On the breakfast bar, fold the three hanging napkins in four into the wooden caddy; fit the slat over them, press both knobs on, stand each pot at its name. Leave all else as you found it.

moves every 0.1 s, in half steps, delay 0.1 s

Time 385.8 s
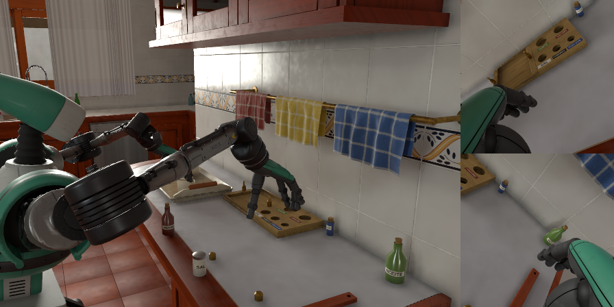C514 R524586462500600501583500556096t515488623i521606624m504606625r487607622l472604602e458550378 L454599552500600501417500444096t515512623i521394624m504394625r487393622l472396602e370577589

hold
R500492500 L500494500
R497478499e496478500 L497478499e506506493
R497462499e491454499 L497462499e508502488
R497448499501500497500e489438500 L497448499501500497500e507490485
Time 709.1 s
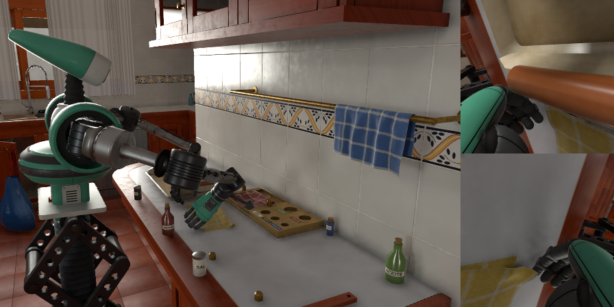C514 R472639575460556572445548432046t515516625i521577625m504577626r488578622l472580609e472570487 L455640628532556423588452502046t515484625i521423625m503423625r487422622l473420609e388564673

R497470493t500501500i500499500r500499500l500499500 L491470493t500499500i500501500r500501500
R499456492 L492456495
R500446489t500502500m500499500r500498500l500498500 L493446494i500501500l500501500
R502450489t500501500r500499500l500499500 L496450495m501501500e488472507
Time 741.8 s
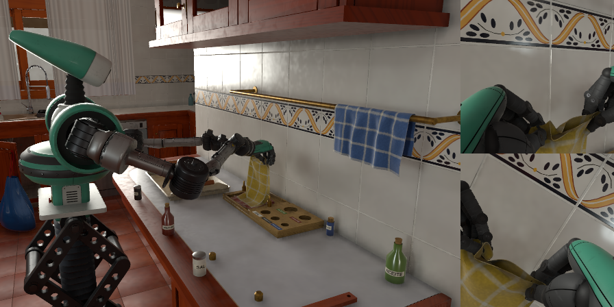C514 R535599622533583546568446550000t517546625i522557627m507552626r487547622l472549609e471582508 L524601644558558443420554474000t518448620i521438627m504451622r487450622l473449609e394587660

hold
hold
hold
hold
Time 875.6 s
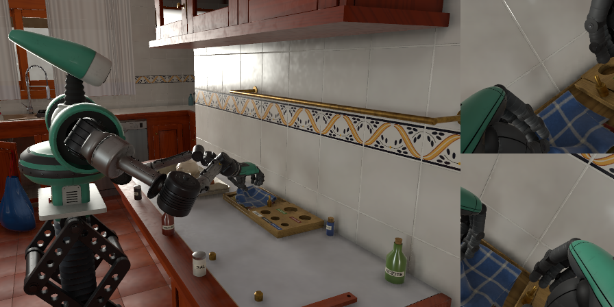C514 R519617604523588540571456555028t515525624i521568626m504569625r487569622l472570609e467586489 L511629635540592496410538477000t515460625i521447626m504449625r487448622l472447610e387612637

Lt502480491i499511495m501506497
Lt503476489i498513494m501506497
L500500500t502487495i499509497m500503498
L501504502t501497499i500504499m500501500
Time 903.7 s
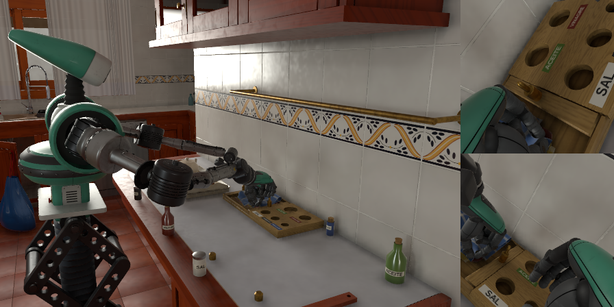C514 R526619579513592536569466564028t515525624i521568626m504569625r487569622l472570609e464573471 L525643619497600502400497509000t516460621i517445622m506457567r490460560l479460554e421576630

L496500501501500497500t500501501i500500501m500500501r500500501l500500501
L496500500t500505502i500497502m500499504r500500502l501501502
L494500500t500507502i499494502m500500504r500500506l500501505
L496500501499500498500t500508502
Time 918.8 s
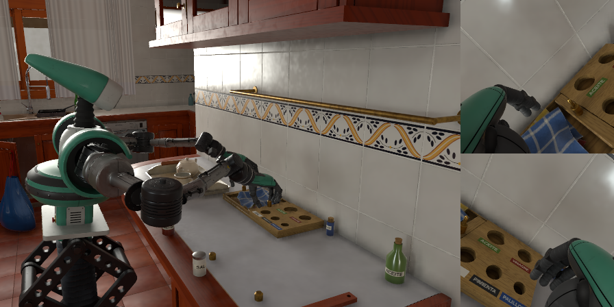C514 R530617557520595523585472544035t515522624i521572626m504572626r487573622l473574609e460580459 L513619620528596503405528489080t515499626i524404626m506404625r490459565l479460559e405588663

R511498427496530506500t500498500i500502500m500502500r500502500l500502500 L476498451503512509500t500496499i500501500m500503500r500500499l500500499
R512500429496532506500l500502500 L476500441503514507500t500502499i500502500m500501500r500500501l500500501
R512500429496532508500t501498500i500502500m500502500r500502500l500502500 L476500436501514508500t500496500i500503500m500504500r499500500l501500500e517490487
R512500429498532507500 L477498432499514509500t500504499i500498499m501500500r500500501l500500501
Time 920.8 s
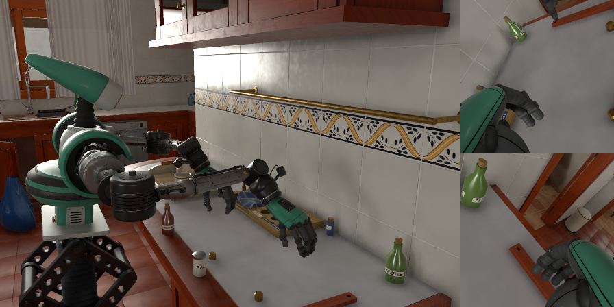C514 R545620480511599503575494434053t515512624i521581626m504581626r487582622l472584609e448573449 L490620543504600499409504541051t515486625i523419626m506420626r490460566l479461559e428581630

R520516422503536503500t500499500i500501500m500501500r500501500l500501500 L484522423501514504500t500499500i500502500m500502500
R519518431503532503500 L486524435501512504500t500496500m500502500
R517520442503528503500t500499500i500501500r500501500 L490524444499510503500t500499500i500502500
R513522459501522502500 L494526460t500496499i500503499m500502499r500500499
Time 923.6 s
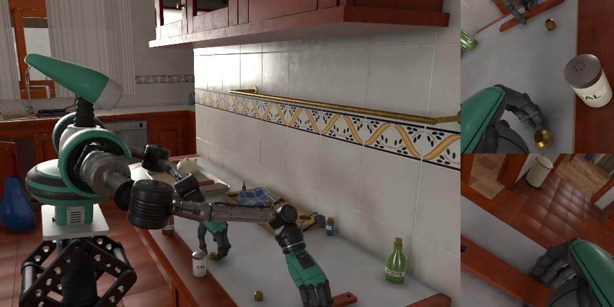C514 R551646456508600504542500409047t515515624i521578625m504578625r487579622l472581609e456580455 L487647521500600500415500553036t515478624i523427625m506427625r490460566l479461559e429593611

Li500499500m500499500
Rm501501500
R501502502500500500500
hold
Rt500501500i500498500m500499500r500498500l500498500 Lt500499500i500501500m500501500
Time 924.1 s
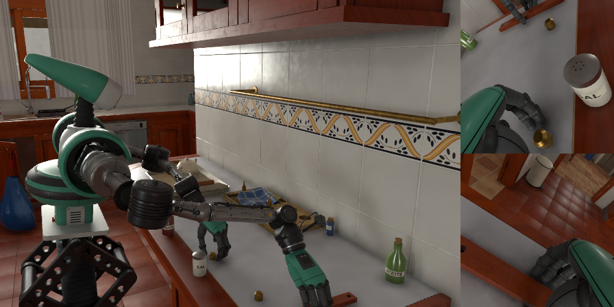C514 R551646457508600504542500409047t515516624i521578625m504578625r487579622l472581609e456580455 L487647521500600500415500553039t515480624i524427625m506426625r490460566l479461560e429593611

Rt500505500 L500502500t500495500m500502500l500500499
R500502500t501511499i500495500m500497500 L502504499t500499500e497512497
Rt501516497i500492499m500495499 L503504501t500495500i500502500m500502500e497514497
R498502501t500497500i500501500m500499500 Lt500501500i500501500m501500500r500500501
Rm500500501 Lt500501500m500499500
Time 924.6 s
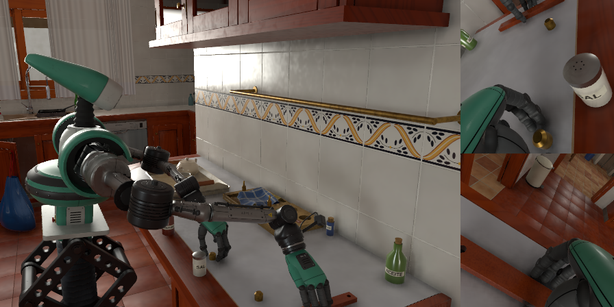C514 R551646457508600504542500409034t516525623i521573625m504576625r487577622l472579609e456580455 L487647521500600500415500553034t515477624i524428625m506428625r490460565l478461559e428595610

L500502500t500503500m500499500
Rm500502501 Lt499503500
Rm499502501
Rt500502500i500499500m500500501r500498500l500498500 L500500500t500498500m500501500
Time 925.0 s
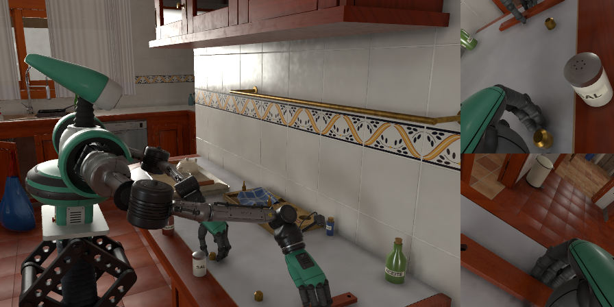C514 R551646457508600504542500409043t515517624i521577625m504575625r487577622l472579609e455580455 L487648521500600500415500553035t515478624i524429625m506428625r490460566l478461559e428595610

Rt500507499i500497500m500499500 L500496500t500493499i500503500m500503500r500499498l501500499
Rt501516497i500492499m500497499r500494500l500494500 Lt501483496i499508499m500508498r500500497l501500498
Rt502528492i500486497m500493498 Lt503471490i499514496m499514495r500500497l501500497
R500500500t503534487i499481495m500489497r500495500l500495500 L500498500t504467486i498518494m499517493r500500497
Ri499482495m500490498r501494499l501497500 Li498517494r500500497l500500497
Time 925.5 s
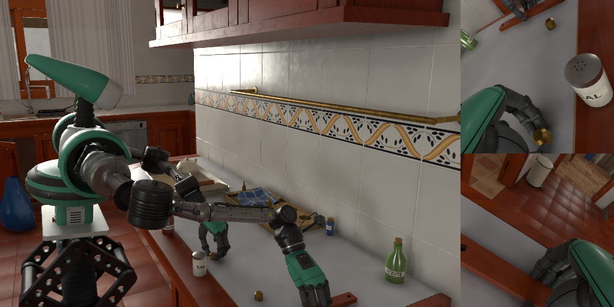C514 R551646457508600504542500409026t516530622i521571624m504573624r487572622l472574609e455580455 L487647521500600500415500553015t516465621i523434624m506436623r490460564l479461557e428595610

Rt503528489i499480495m500489498r501493498l501496500 Lt503475489i497518494m500512495r500500497
Lt503474489i497520494m500513496r500500497l500499498
Rt503529487i500479494m501489497l500497500 Lt502480492i498516495m500510497r500500497l501499498
Rt502530487r500496499 Lt502484494i499514496m500508498l501499498
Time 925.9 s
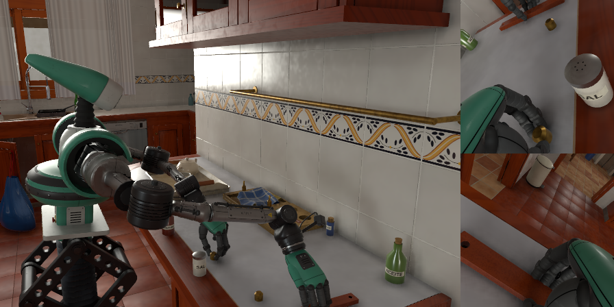C514 R551646457508600504542501409024t516531623i520570625m504570624r488570621l473570609e455580455 L487647521500600500415500553012t516463621i523434625m506438623r490460560l479461554e428595610

Lt502483493r500499498l500499498
Lr500499498
R500500500 Lt502479492i498516495m500510496
R500502500
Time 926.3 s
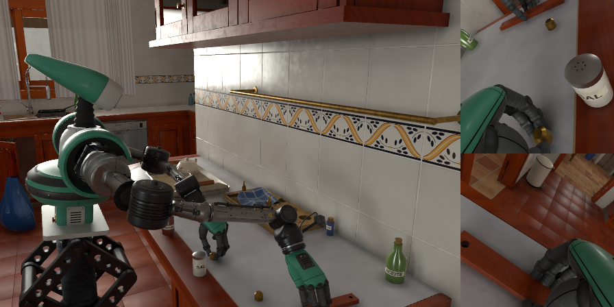C514 R551646457508600504542501409024t517531623i521570625m504570624r487569621l473568609e455580455 L487647521500600500415500553012t516464622i524435625m506438624r490459558l479459552e428595611

Lr499499499l500499499
hold
hold
R500500500 Li497514496r500498499
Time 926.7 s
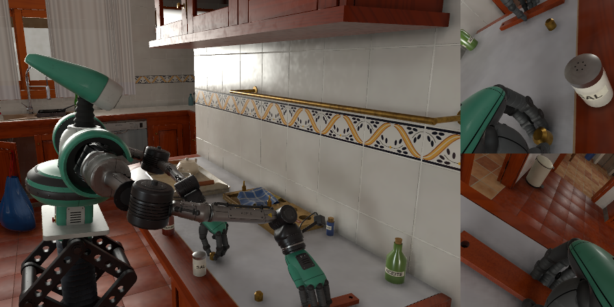C514 R551646457508600504542500409024t517531623i521570625m504570624r487569621l473568609e456580455 L487647521500600500415500553012t515464623i525436625m506439624r490459556l478458551e428595611

R500498500 L500496500
R500492500 L500492500
R500486500 L500486500
R500480500 L498480501
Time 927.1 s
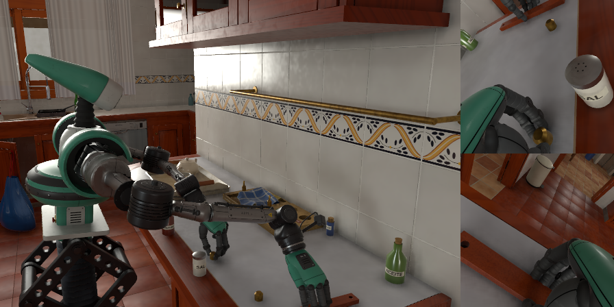C514 R551646457508600504542501409024t517531623i521570625m505570624r487569621l473568609e455580455 L487646521500600500415500553012t515464623i524436625m506439624r490457556l478458551e428595611

R500478500 L498476501
R498474501t501531486 L500474500t504478491i497515495
R499472503 L501472502
R500468506 L500466504
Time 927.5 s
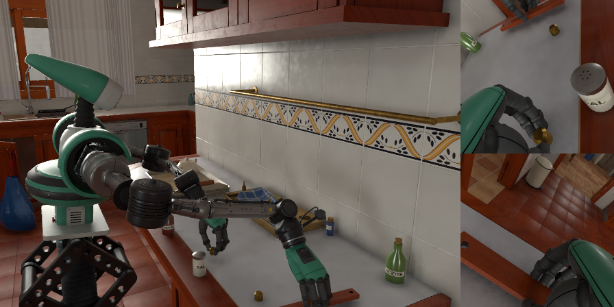C514 R551641457508600504542501409024t517531623i521570625m505570624r487569621l473568609e455579454 L487642521500600500415500553012t515464623i524436625m506439624r490457556l478458551e429593611

R499464509 L500460511
R498458511 L501454515e505476513
R496456512 L501452515e508464516
R497464510 L500462511e509460512
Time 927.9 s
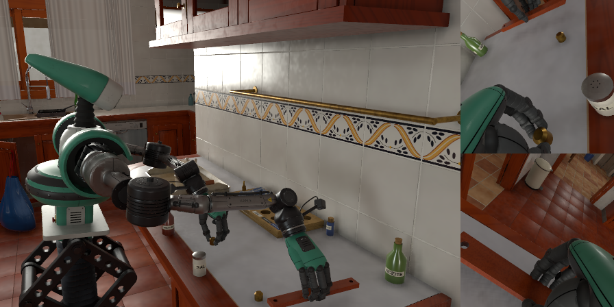C514 R551634458508600504542501409024t517531623i521570625m505570624r487569621l473568609e454578454 L487634523500600500415500553012t516464623i523436625m506439624r490457556l478458551e430590613

R498478505 L500476506e505472509
R499488503 L501488504
hold
hold
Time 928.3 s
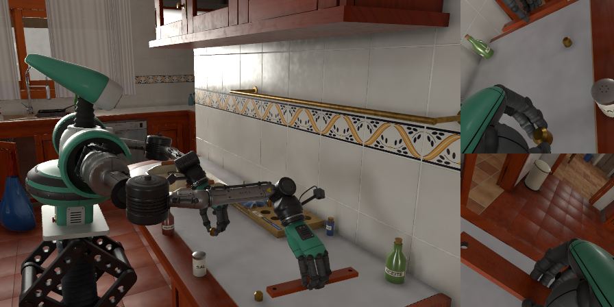C514 R551629460508600504542501409024t517531623i521570625m505570624r487569621l473568609e454577453 L487628525500600500415500552012t516464623i523436625m506439624r490457556l478458551e431584615

R498494507500498500500 L498492511
R496486517500494500500 L495482526499498498500
R490474531500490500500 L490468548499494496500e496466553
R487466545500484500500 L485458568499494496500e491454574
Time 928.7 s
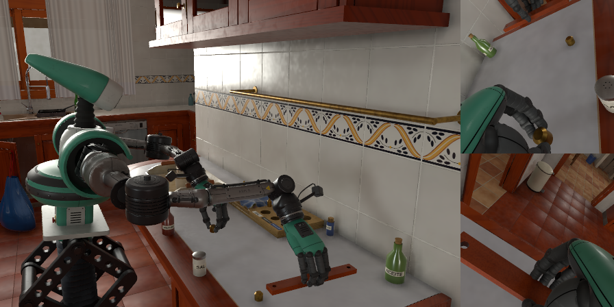C514 R550627462508600505544501410024t517531623i521570625m505570624r487569621l473568609e454577453 L487626528501600500414501552012t516464623i523436625m506439624r490457556l478458551e431584618

R486464554500482500500t500531486r500497500 L485456580497494497500t503476490i498516494e483466581
R487468558500480500500 L486460584497492497500t504473487i498518493m500511495
R489470562500480500500 L490462587499492496500t504469485i497520492m500513494
R488476564501480502500 L488470588499494496500t505468484i497521492
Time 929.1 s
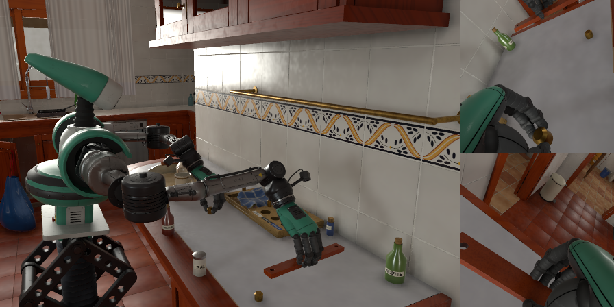C514 R548620473508600505556500417024t516531623i521570625m505570625r487570622l473568609e453575452 L484617544504600498412505547012t516464623i524436625m506439624r490457556l478458551e428577633

R487480567501478502500 L489478590499494496500
R488486571500478500500 L490484593499492496500
R490490576500478500500 L492488599499492496500
R490490581500476500500 L494490605499492496500
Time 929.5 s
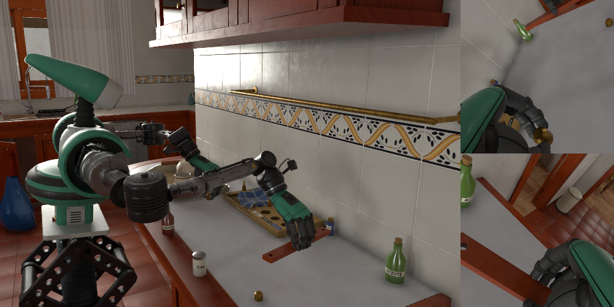C514 R545617487507600506568500427024t515531623i521570625m504570625r487570622l473568609e454575453 L482613563508600496410509542012t516464623i524436625m506439624r490457556l478458551e420577649

R491490584500476500500 L496492608498492494500
R492490588500474500500 L496494610498492494500
R494492592501474502500 L498494614498492494500t504475489i497517494m499510496
R494492594500474500500e532506533 L498494614499492496500t503478491i497515494m499508497
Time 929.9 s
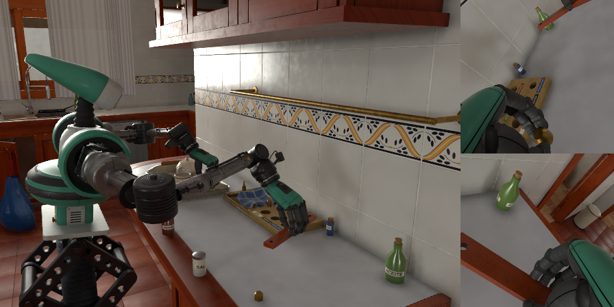C514 R543615505505600507580500440024t515531623i521570625m505570625r487570622l473568609e458577457 L481611586512599495408513536012t516464623i524436625m506439624r490457556l478458551e406579665

R494494598502474499500e529504532 L499494611499492496500
R494494598502472499500 L500494609498492494500
R493496596500474500500 L500496604498494494500
R493498596500474500500 L501498600500494494500
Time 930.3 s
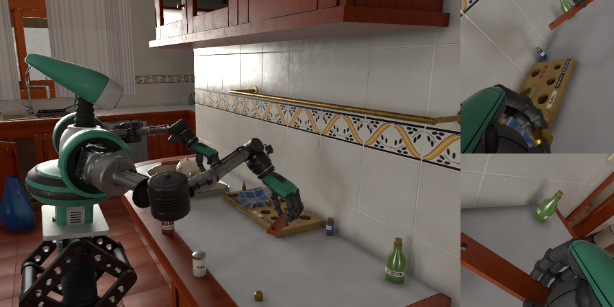C514 R542614526504600508590500457024t515531623i521570625m505570625r487570622l473568609e465579464 L481610609516598494407518531012t516464623i524436625m505439624r490457556l478458551e390580675

R493498596502474499500 L502498591500492496500e446494520
R493498595502476499500 L504498584499492496500e452492516
R491498591500476500500 L504498580499494496500
R490500593500476500500 L503500576498494494500
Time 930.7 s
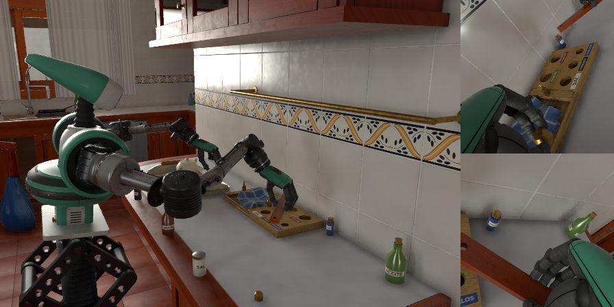C514 R541613546502600508596500474024t515531623i521570625m505570625r487570622l473568609e471581474 L482610628520598494406521526012t516464623i524436625m505439624r490457556l478458551e378579679

R489500596500476500500 L500502575500494494500
R489500596500474500500e521504556 L502502574500494494500
R489500596502474499500e519500557 L504500573499494496500
R489502598502474499500e518500559 L502502570499494496500
